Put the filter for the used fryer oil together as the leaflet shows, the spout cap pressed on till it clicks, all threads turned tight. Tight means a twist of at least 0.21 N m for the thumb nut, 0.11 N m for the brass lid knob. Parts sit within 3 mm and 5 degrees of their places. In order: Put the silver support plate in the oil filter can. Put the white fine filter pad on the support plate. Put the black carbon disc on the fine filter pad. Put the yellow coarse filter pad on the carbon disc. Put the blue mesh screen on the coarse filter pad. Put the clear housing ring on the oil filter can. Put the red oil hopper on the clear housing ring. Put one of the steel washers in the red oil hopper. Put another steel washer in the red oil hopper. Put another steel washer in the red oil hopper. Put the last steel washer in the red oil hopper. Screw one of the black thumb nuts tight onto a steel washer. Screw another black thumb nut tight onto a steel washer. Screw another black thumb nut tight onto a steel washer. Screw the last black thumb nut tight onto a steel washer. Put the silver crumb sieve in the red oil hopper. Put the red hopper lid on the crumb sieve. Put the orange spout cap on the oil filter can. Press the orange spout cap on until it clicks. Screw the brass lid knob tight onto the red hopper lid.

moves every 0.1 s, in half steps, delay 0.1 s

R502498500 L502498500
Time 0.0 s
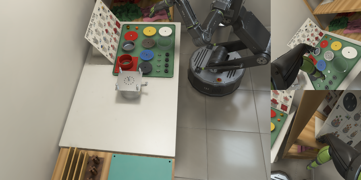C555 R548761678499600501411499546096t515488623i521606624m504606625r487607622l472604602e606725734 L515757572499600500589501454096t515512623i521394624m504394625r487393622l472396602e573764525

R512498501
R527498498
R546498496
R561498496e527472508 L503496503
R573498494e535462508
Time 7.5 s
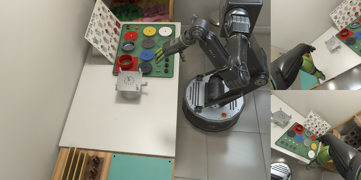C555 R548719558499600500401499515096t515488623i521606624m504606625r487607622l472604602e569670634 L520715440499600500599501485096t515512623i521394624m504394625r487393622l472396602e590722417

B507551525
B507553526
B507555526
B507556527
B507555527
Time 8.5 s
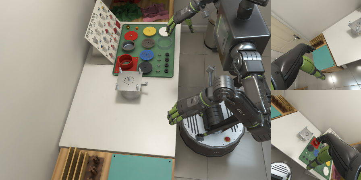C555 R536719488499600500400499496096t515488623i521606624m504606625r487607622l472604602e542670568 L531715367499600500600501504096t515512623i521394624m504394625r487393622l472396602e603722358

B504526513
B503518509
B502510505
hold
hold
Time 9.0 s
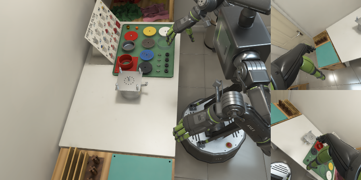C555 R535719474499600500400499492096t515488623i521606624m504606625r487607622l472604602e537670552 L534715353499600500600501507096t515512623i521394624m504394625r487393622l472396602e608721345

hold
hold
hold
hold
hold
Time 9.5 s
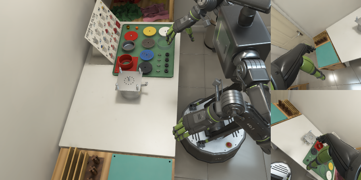C555 R535719475499600500400499492096t515488623i521606624m504606625r487607622l472604602e537670551 L534715354499600500600501507096t515512623i521394624m504394625r487393622l472396602e608722345

hold
hold
hold
R506502499497500497500
R512506494494502490500 L502498500
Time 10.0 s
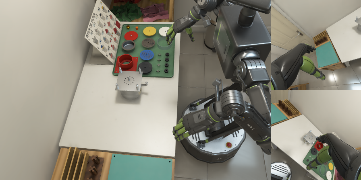C555 R535719475499600500400499492096t515488623i521606624m504606625r487607622l472604602e537670552 L534715354499600500600501507096t515512623i521394624m504394625r487393622l472396602e608722345

R520512492490502481500
R529516490485504474500e492514508
R538518488481506467500e493516513
R547518484477508458500e487524513
R554512480473510449500e484532517
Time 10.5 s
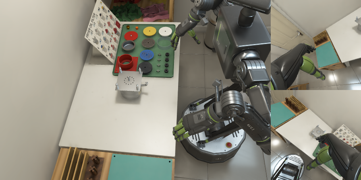C555 R543723471523596486403522495096t515488623i521606624m504606625r487607622l472604602e535674553 L534715354499600500600501507096t515512623i521394624m504394625r487393622l472396602e608722345

R561504475470516442500e483536519
R568494473468520433500e483542521
R570478471468524425500e482546523
R564460470468530417500e484552525
R554440469468534408500e487556530
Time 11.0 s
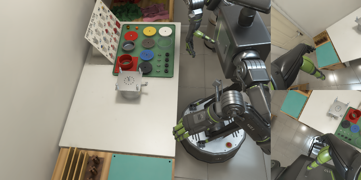C555 R562720462567559454433574496096t515488623i521606624m504606625r487607622l472604602e531684559 L534715354499600500600501507096t515512623i521394624m504394625r487393622l472396602e608722345

R541422473470538401500e490560533
R518406475473542395500e492562533
R490394481477544388500e494568534
R459390491478544382500e502566537
R426396501481546379500e508566543
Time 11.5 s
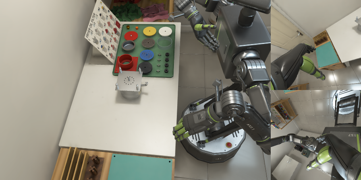C555 R566693453557474422521596483096t515488623i521606624m504606625r487607622l472604602e529700568 L534715354499600500600501507096t515512623i521394624m504394625r487393622l472396602e608722345

R394408512482546373500e513568542
R370426527483544369500
R353454542485544371500
R345486556486544374500
R351518568489542380500
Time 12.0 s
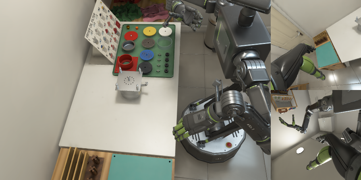C555 R529673459463447423583518447096t515488623i521606624m504606625r487607622l472604602e533717579 L534715354499600500600501507096t515512623i521394624m504394625r487393622l472396602e608722345

R363544579490542385500
R384566584490540393500e540540540
R405586589492540400500e542542539
R430600590495538405500e543534535
R453604590498536409500e543526535
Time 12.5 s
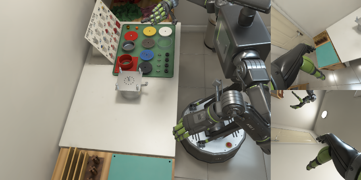C555 R494692482413513451534444424096t515488623i521606624m504606625r487607622l472604602e544727591 L534715354499600500600501507096t515512623i521394624m504394625r487393622l472396602e608722345

R475608589501536416500e544520533
R494610587502536420500e544512531
R512604583503532425500e541508526
R526596576506530431500e538506523
R535590572507530436500e536502521
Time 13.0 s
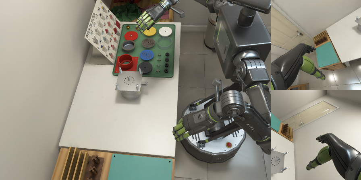C555 R491724506437574477464445425096t515488623i521606624m504606625r487607622l472604602e556732600 L534715354499600500600501507096t515512623i521394624m504394625r487393622l472396602e608722345

R542580567508528440500e533500518
R546568560508524446500e527500515
R547558552507522452500e524500512
R543546545507520461500e519498508
R540536538508518467500e518498510
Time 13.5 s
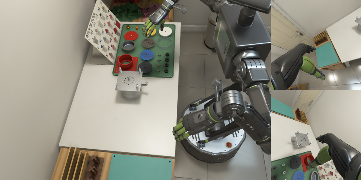C555 R504745523478597493426479436096t515488623i521606624m504606625r487607622l472604602e565732604 L534715354499600500600501507096t515512623i521394624m504394625r487393622l472396602e608722345

R536528531506514473500e515498508
R527520525505510479500e509500504
R521512517505506487500
R512506511504504493500
hold
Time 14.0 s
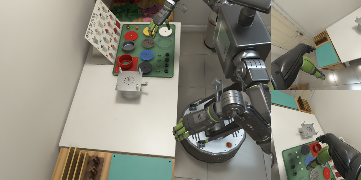C555 R512752530498600499417497444096t515488623i521606624m504606625r487607622l472604602e569732606 L534715354499600500600501507096t515512623i521394624m504394625r487393622l472396602e608722345

hold
hold
R496506516
R490516535
R482526553
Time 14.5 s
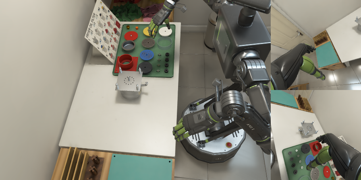C555 R512753532499600499417499444096t515488623i521606624m504606625r487607622l472604602e570731607 L534715354499600500600501507096t515512623i521394624m504394625r487393622l472396602e608722345

R474536570
R468548587
R462556600
R459562607
R459566607
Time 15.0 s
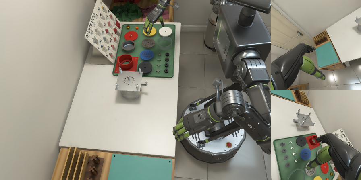C555 R503766554499600499417499444096t515488623i521606624m504606625r487607622l472604602e585721612 L534715354499600500600501507096t515512623i521394624m504394625r487393622l472396602e608722345

R460576600
R464588592
R469600579
R475608564
R483612545
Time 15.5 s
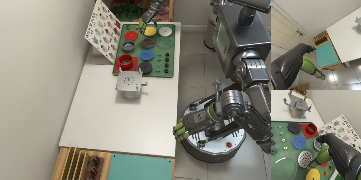C555 R493790579499600499417499444096t515488623i521606624m504606625r487607622l472604602e584724612 L534715354499600500600501507096t515512623i521394624m504394625r487393622l472396602e608722345

R491606531
R496588516
R499564506500500502500
R500536502
R500512500
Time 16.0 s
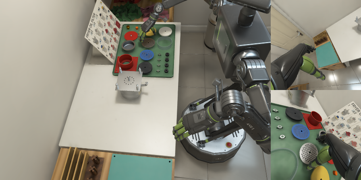C555 R491815585499600498417498444096t515488623i521606624m504606625r487607622l472604602e580738608 L534715354499600500600501507096t515512623i521394624m504394625r487393622l472396602e608722345

R502502500
R502500500
hold
hold
hold
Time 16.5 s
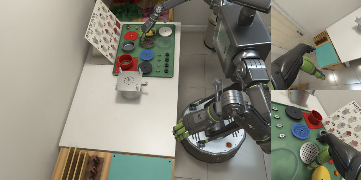C555 R491816585498600499417498444096t515488623i521606624m504606625r487607622l472604602e580740608 L534715354499600500600501507096t515512623i521394624m504394625r487393622l472396602e608722345

hold
hold
R502498499
hold
hold
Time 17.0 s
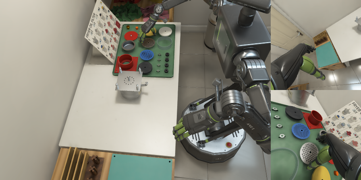C555 R491816585498600499417498444096t515488623i521606624m504606625r487607622l472604602e580740608 L534715354499600500600501507096t515512623i521394624m504394625r487393622l472396602e608722345

hold
hold
hold
hold
hold
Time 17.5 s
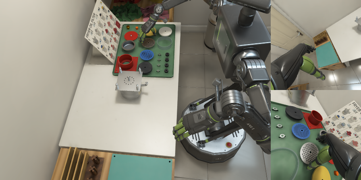C555 R491816585498600499417498444096t515488623i521606624m504606625r487607622l472604602e580740608 L534715354499600500600501507096t515512623i521394624m504394625r487393622l472396602e608722345

hold
R502514500
R500528500
R500536500
R500534500
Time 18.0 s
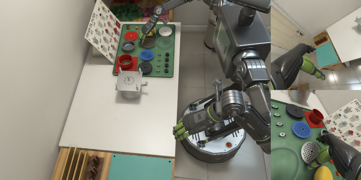C555 R491820585498600499417498444096t515488623i521606624m504606625r487607622l472604602e579742607 L534715354499600500600501507096t515512623i521394624m504394625r487393622l472396602e608722345

R502532500
R502526500
R506516501
R509508506
hold
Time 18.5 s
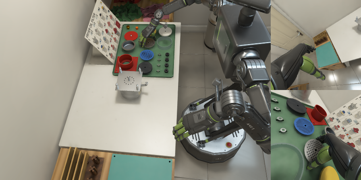C555 R491827585498600499417498444096t515488623i521606624m504606625r487607622l472604602e578747605 L534715354499600500600501507096t515512623i521394624m504394625r487393622l472396602e608722345

hold
hold
Rt500505501m500495500r500495500l500497502
hold
Rm500495500r500495500l500497502
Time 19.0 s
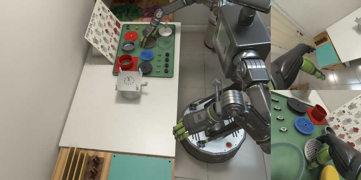C555 R492827585498600499417498444096t515491624i521606624m504604625r488604622l472603603e579747605 L534715354499600500600501507096t515512623i521394624m504394625r487393622l472396602e608722345

R502498500t500503501m500499500r500497500l500497502
Rt500506502i500497501
Rt500511502i500495501m500498500
Rt500513502i500494502m500496501r500499500
Rm500495501
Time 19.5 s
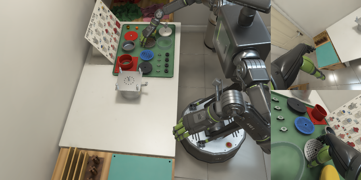C555 R492827585498600499417498444095t515494625i521604624m504604625r488600622l472599605e579747605 L534715354499600500600501507096t515512623i521394624m504394625r487393622l472396602e608722345

Ri500494502m500493501r500498500l500499500
Ri500492502
Ri500493502
hold
hold
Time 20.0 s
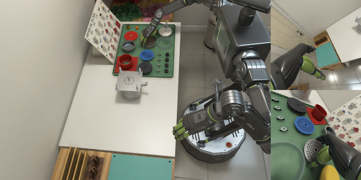C555 R492827585498600499417498444094t516495625i521604625m504603626r488598622l472598605e579747605 L534715354499600500600501507096t515512623i521394624m504394625r487393622l472396602e608722345

R502496500
R502494500
R500492500
R500492500
R500492500
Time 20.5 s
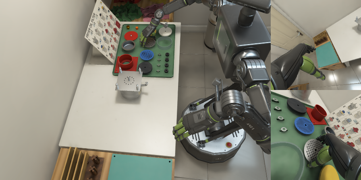C555 R492827585498600499417498444094t516495625i521604625m504603626r488598622l472598605e579746605 L534715354499600500600501507096t515512623i521394624m504394625r487393622l472396602e608722345

R502494500
Rt498511501m501495500
hold
R500496498
hold
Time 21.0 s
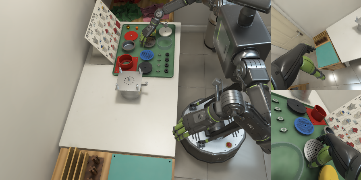C555 R492826586498600499417498444093t514495624i521604625m504603625r488598622l472598605e579746606 L534715354499600500600501507096t515512623i521394624m504394625r487393622l472396602e608722345

hold
Rt501511502
hold
hold
R502480500
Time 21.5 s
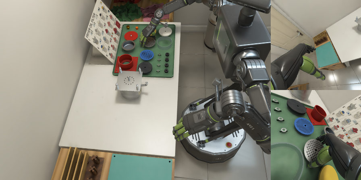C555 R492826585498600499417498444093t515495624i522604625m505603625r488598622l472598605e579746606 L534715354499600500600501507096t515512623i521394624m504394625r487393622l472396602e608722345

R500460498
R498438491
R495422478
R488414454
R482414428
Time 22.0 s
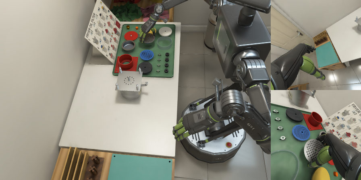C555 R491811582498600499417498444093t515495624i522604625m505603625r488598622l472598605e580739608 L534715354499600500600501507096t515512623i521394624m504394625r487393622l472396602e608722345

R475428406e471498493
R468442390
R466456381t501511502i499495502m499495501
R466464379
R466468381
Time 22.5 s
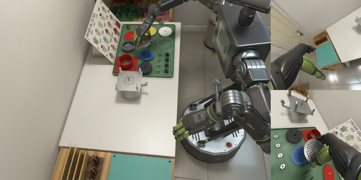C555 R483795554498600499417498444094t516495625i521604625m504603625r488598622l472598605e571741605 L534715354499600500600501507096t515512623i521394624m504394625r487393622l472396602e608722345

R466468381
R466468379
R467468377
R466468379
R466468379
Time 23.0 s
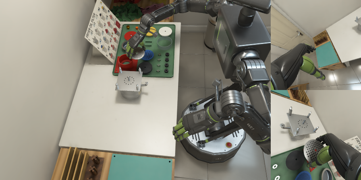C555 R473787520499600499417498444094t516494624i521603625m503602626r488598622l472598605e551751589 L534715354499600500600501507096t515512623i521394624m504394625r487393622l472396602e608722345

R466468381e427498409
R468470382
R468478388t499512502i500497501m501496500
R472492399
R481514432
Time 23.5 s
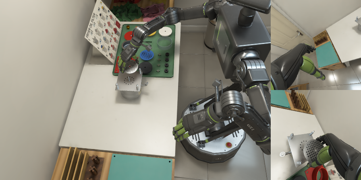C555 R463780488499600499417499444094t516494624i521603625m504602626r488598622l472598605e532751563 L534715354499600500600501507096t515512623i521394624m504394625r487393622l472396602e608722345

R492530465
R498528489
R501512502
R503502505
R501500502
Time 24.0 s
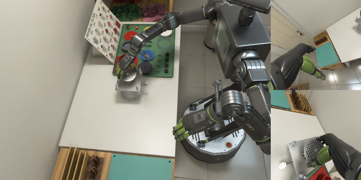C555 R461786480498600499417498444094t515495625i521604625m504603625r488598622l472598605e529753554 L534715354499600500600501507096t515512623i521394624m504394625r487393622l472396602e608722345

R502500500
hold
hold
R501496502500502500500
hold
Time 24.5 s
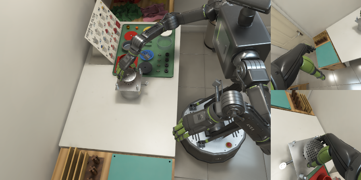C555 R461786480498600499417498444094t515495625i521604625m504603625r488598622l472598605e529754554 L534715354499600500600501507096t515512623i521394624m504394625r487393622l472396602e608722345

hold
hold
hold
R503496503
hold
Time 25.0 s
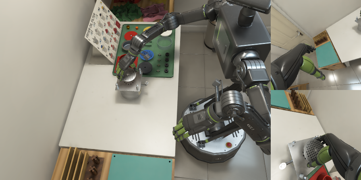C555 R461786480498600499417498445094t515495625i521604625m504603625r488598622l472598605e529754553 L534715354499600500600501507096t515512623i521394624m504394625r487393622l472396602e608722345

R503498505
hold
hold
hold
hold
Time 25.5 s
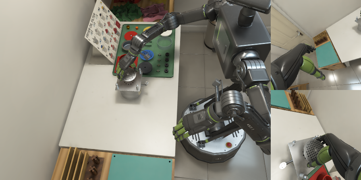C555 R461786480498600499417498445094t515495625i521604625m504603625r488598622l472598605e530754554 L534715354499600500600501507096t515512623i521394624m504394625r487393622l472396602e608722345

hold
hold
hold
hold
R502510500
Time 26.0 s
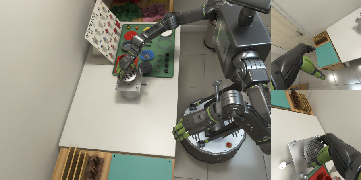C555 R461786480498600499417498445094t515495625i521604625m504603625r488598622l472598605e530754554 L534715354499600500600501507096t515512623i521394624m504394625r487393622l472396602e608722345

R502522500
R502524500
R501518502
R501516502
R501516502
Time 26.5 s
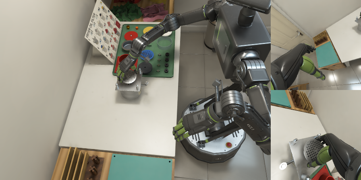C555 R461792480498600499417498445094t515495625i521604625m504603625r488598622l472598605e531756553 L534715354499600500600501507096t515512623i521394624m504394625r487393622l472396602e608722345

R502520500
R501524502
R503522503
R501516502t499508501i500497501m500496500l501499501
R501508502t500503500i500499500m500499500l500500501
